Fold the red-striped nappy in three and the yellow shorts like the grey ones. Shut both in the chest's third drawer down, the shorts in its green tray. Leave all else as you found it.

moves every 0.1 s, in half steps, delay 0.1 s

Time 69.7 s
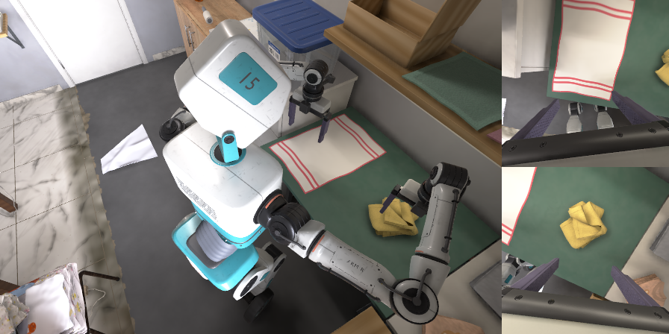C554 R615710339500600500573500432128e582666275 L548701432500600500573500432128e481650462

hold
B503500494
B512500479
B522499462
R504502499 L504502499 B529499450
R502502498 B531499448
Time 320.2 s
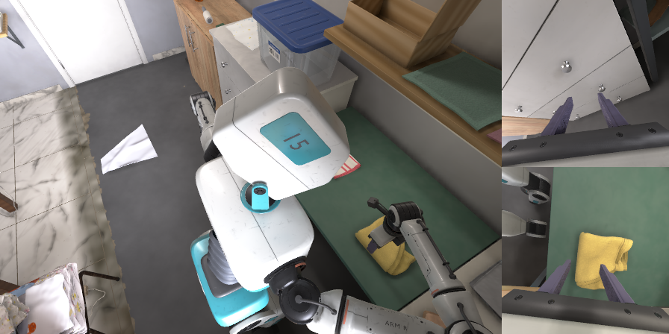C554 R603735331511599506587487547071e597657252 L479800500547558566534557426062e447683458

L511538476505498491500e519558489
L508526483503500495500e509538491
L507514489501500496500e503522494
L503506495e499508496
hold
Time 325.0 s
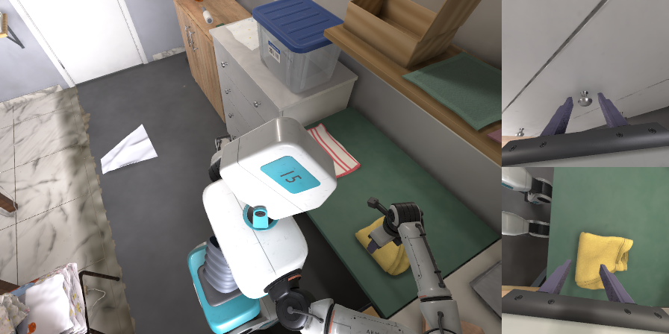C554 R603735331511599506587487547071e593673252 L501845521551552568539557428062e464739450

L500502500
L500500502500500502480
hold
hold
hold
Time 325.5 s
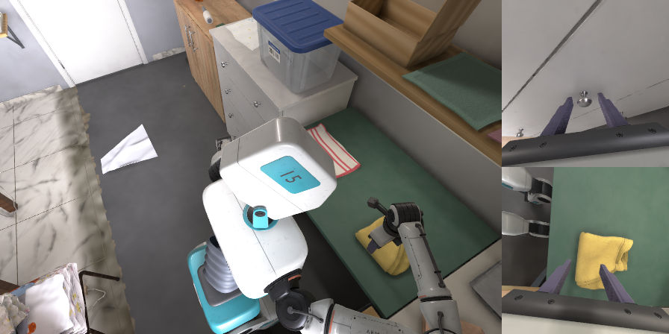C554 R603735331511599506587487547071e593673252 L501846522550553569538558428062e465740450

hold
hold
L500500500500500500460
L500500500500500500460
L499502496500500500490
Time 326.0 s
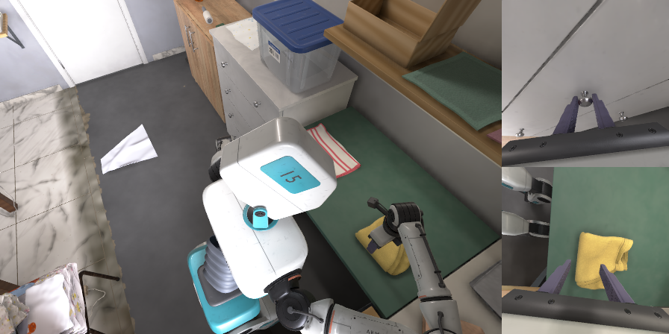C554 R603735331511599506587487547071e593673252 L501846522550553569538558428034e465740450

L499502496500500500490
L499502496500500500490
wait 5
L497502494
L493502493
L488502489
L482502486
L475502483
L469502480498500500500
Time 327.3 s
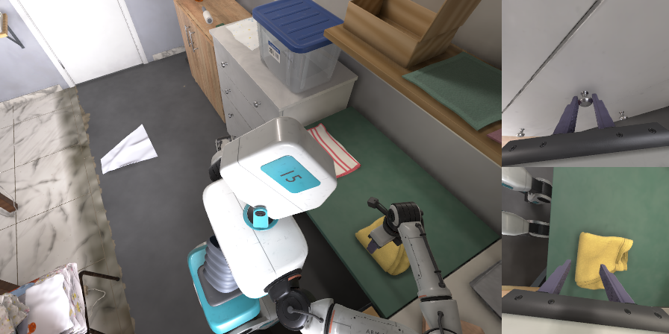C554 R603735331511599506587488547071e593673252 L501846522550552569538558428034e464740450

L462502475
L458502474
L460502475
L467502480
L469502482
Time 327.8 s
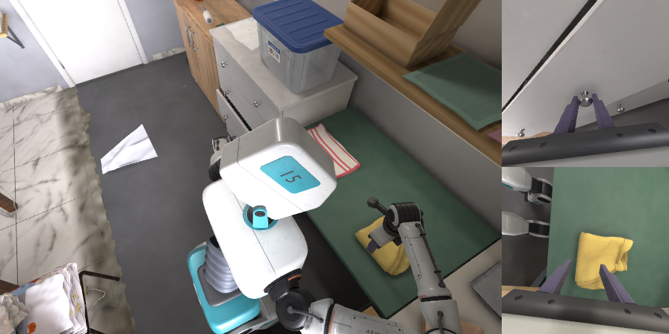C554 R603735331511599506587487547071e593673252 L493846518550552569538558428034e460739450

L467502482
L467502480
L467502480
L467502480
L467502480
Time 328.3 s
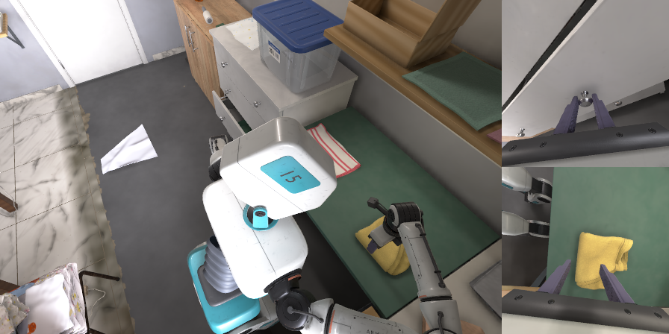C554 R603735331511599506587488547071e593673252 L486846514550552569538558428034e457738450

L467502480
L469502482
L469500482
L472500484
L476500485
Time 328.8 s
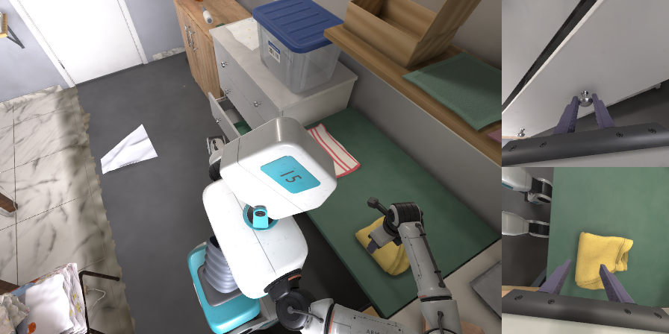C554 R603735331511599506587488547071e593673252 L479846511550552569538558428034e454737449

L480500489
L483500490
L487500492
L489500493
hold
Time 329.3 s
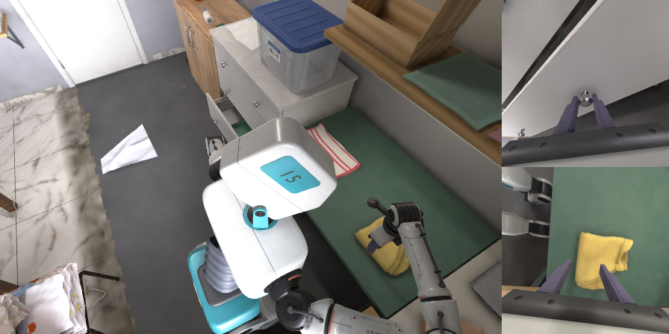C554 R603735331511599506587487547071e593673252 L476846509550552569538558428034e453737449

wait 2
L491500495
L489500493
L484500490
L480500489
L478500487
L474500485
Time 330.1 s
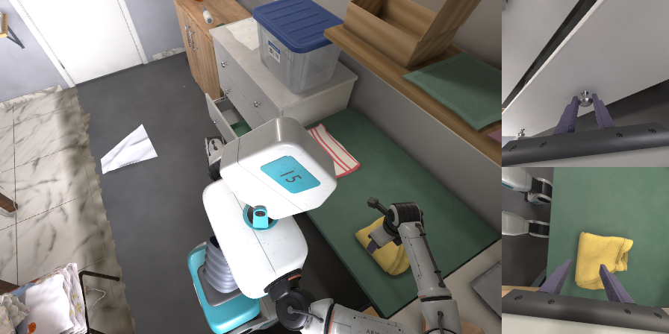C554 R603735331511599506587488547071e593673252 L474846508550552569538558428034e452737449

L469500482
L465500481
L463500479
L463500479
L463500479
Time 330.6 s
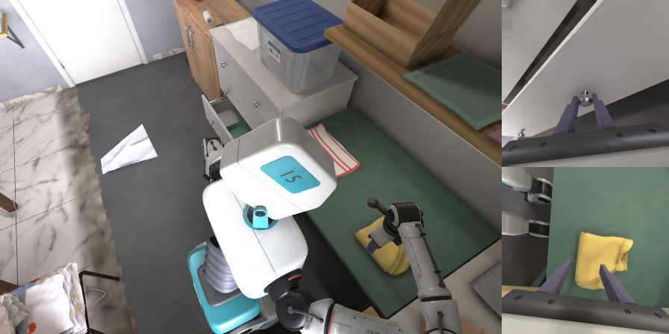C554 R603735331511599506587488547071e593673252 L467846504550552569538558428034e449738448

L463500479
L463500479
L463500479
L463500479
L461500479
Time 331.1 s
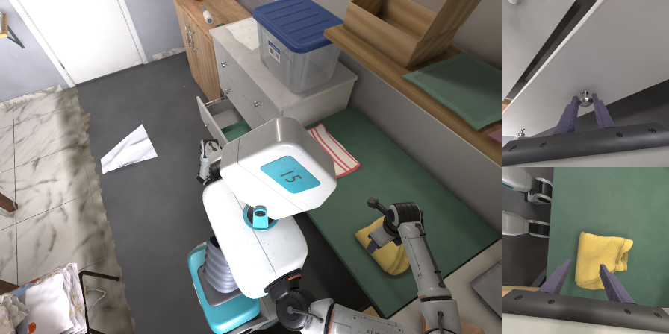C554 R603735331511599506587488547071e593673252 L460846500550552569538558428034e446739446

L461500477e495506495
L461500477
L465500481
L467500480
L469500482
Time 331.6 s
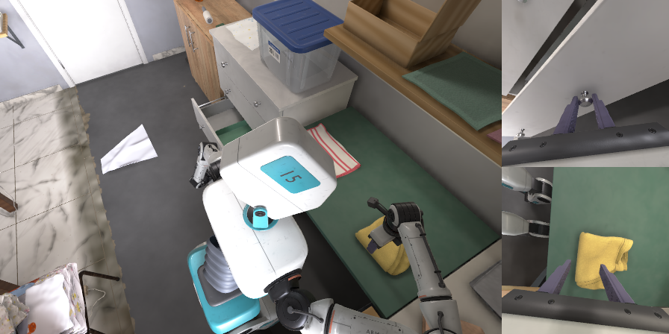C554 R603735331511599506587488547071e593673252 L451846496550552569539558428034e445741443

L472500484
L476500485
L480500489
L484500490
L489500491
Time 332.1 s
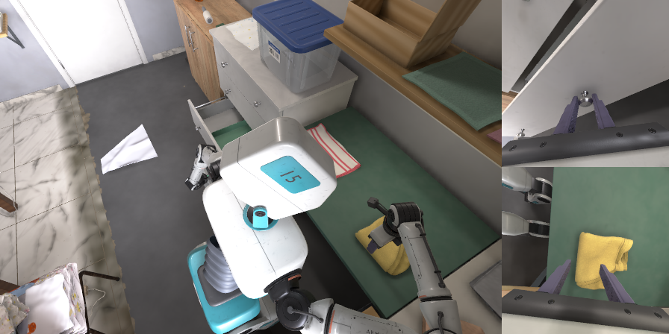C554 R603735331511599506587488547071e593673252 L445846492551552569539558428034e442743441

L491500493
hold
hold
L487500492
L480500489
L476500485
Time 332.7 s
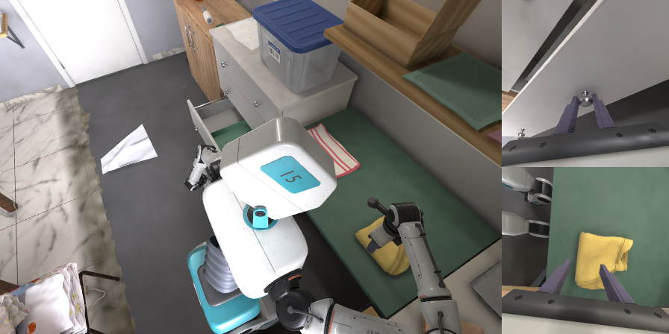C554 R603735331511599506587488547071e593673252 L444846492551552569539558428034e442743441

L478500487
L480500489
L482500488
L484500490
hold
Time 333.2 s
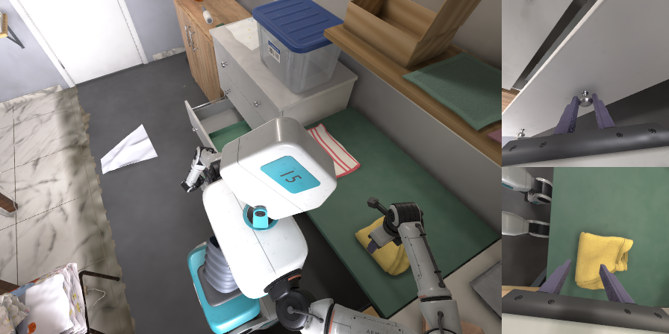C554 R603735331511599506587487547071e593673252 L440846490551552569539558428034e441744439

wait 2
L489500493
L483500490
L478500487
L478500487
L480500487
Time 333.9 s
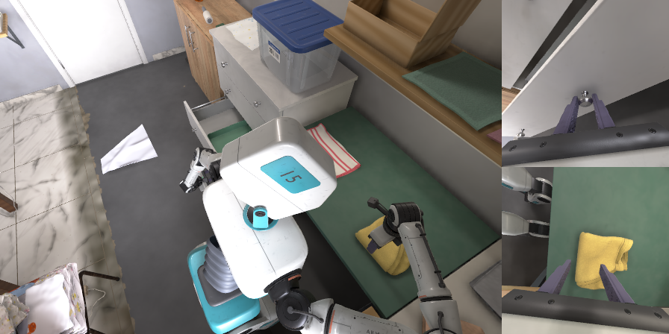C554 R603735331511599506587488547071e593673252 L438846489551552569539558428034e440745438

L482500488
L485500492
hold
L493500495
hold
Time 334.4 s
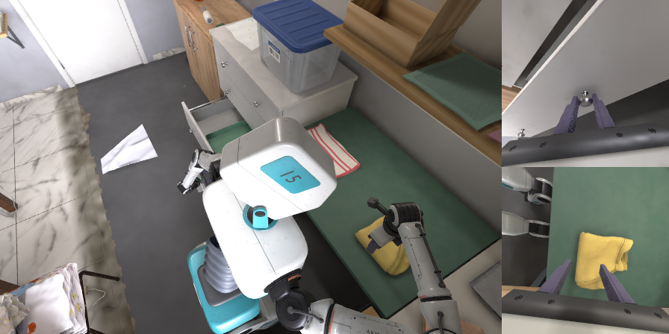C554 R603735331511599506587487547071e593673252 L435846487551552569539558428034e438746436

L493500495
L489500491
L482500488
L478500487
L478500487
L480500487
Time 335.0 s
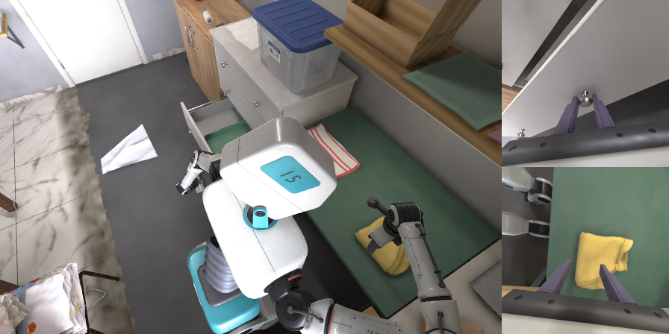C554 R603735331511599506587487547071e593673252 L434846486551552569539558428034e438746435

L482500488
L485500492
L489500493
hold
hold
L487500492
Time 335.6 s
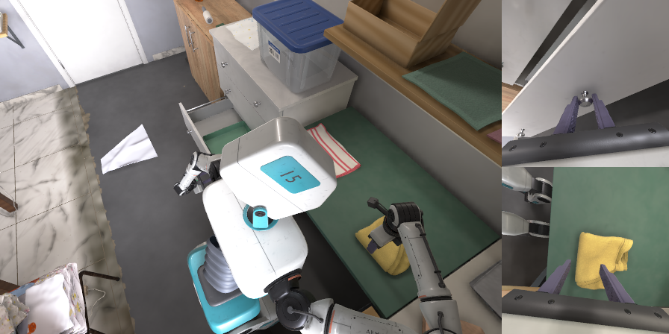C554 R603735331511599506587487547071e593673252 L431846485551552569539558428034e436747434

L482500488
L478500487
L478500487
L478500487
L482500488
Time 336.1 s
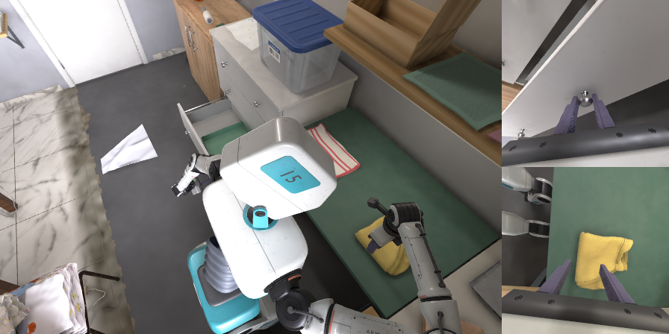C554 R603735331511599506587488547071e593673252 L428846483551552569539558428034e435748432

L487500492
hold
hold
L487500492
L480500489
L478500487
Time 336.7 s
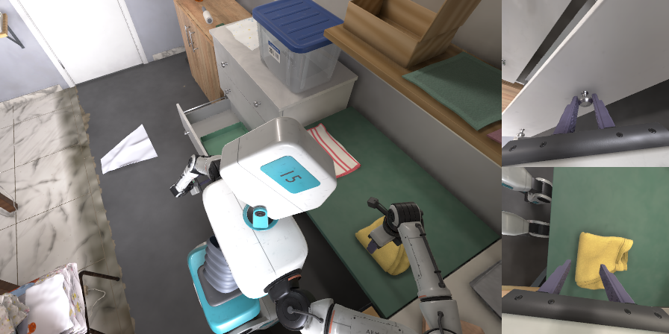C554 R603735331511599506587488547071e593673252 L426846482551552569538558428034e434749430

L478500487
L473500483
L469500482
L469500482
R500500500 L467500480
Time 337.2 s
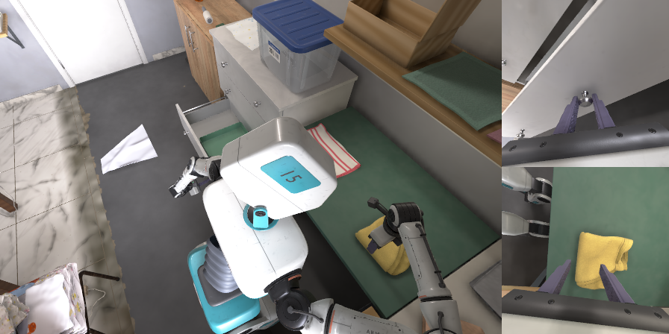C554 R603735331511599506587488547071e593673252 L426846482551551569539558428034e433750428

hold
hold
L485500492
L500500500
L504500501
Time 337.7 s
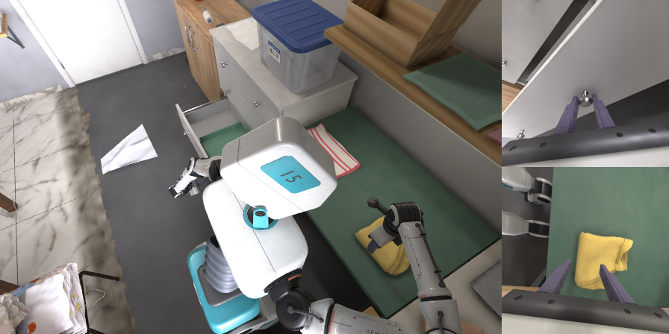C554 R603735331511599506587488547071e594673252 L426846482552551569539558428034e433750428

L502500500496498501524
R500500498 L504500501
hold
R500500498
hold
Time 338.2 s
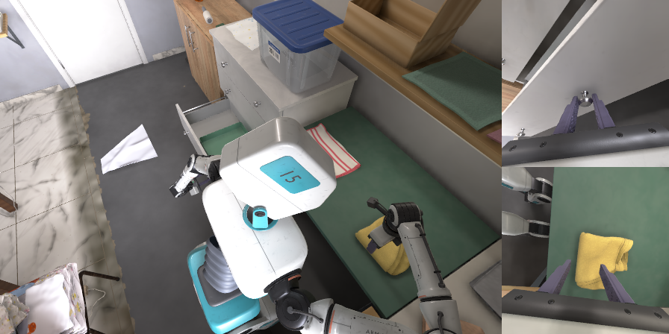C554 R603735331511599506587487547071e593673252 L426846482550553569538558428034e434748431

L506500501
L506500501
R500500502 L504500501
hold
hold
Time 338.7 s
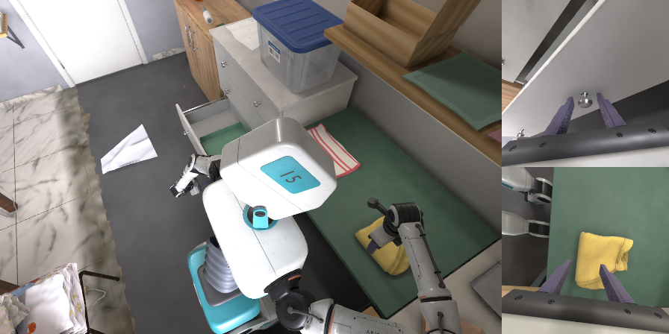C554 R603735331511599506587487547071e593673252 L426846482550553569539558428058e434748431

hold
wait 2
L497500496
L495498491
L491492481
L487482476
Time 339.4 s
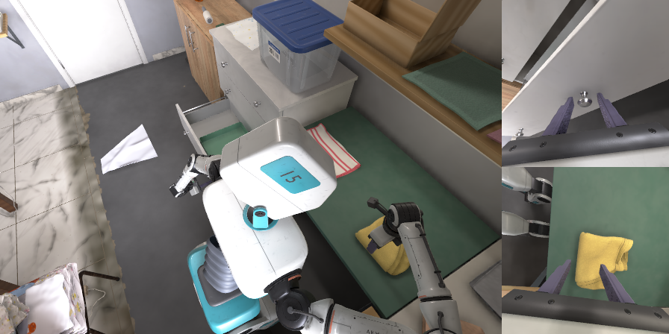C554 R603735331511599506587487547071e594673252 L426846481550553568539557428058e434748431

L480468474
L479454477500500502500
L484436486501500508500
L490424497504498514503
L491420505505496522500
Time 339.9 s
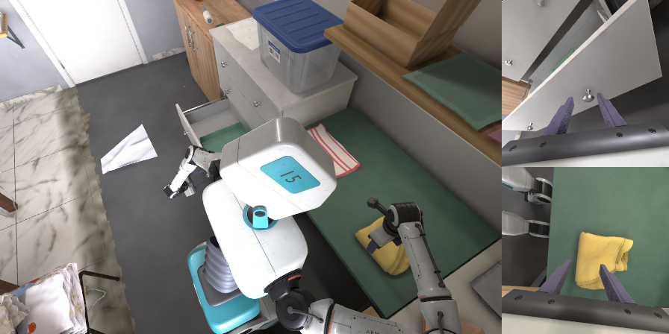C554 R603735331511599506587487547071e593673252 L421835475548554569537559428058e432738439

L491422507506496529506
L493426507507496533500
L493430507504496532500
L493432511504496532500
L492432513506494531507
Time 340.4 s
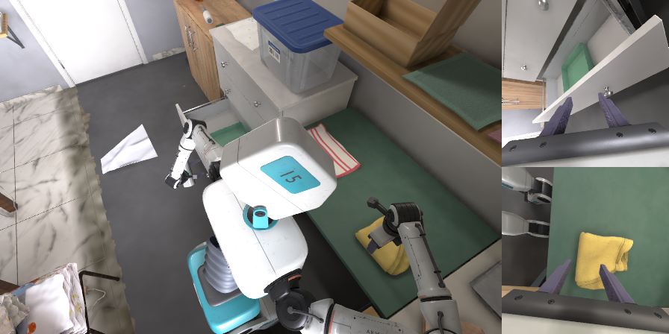C554 R603735331511599506587487547071e593673252 L418814477528561574522571433064e435711452

L491432519504494532500
L494434527502494530505
L520448544499496522500
L548466558496498513503
L563480564495498509500
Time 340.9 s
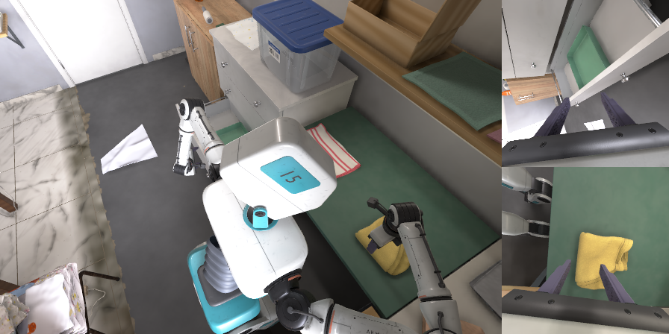C554 R603735331511599506587487547071e593673252 L419796484506564577505576436076e437684453

L569486563493498505503
L571488561492500503500
L573490561492500503503
L573494563492500503500
L573494561492500501500
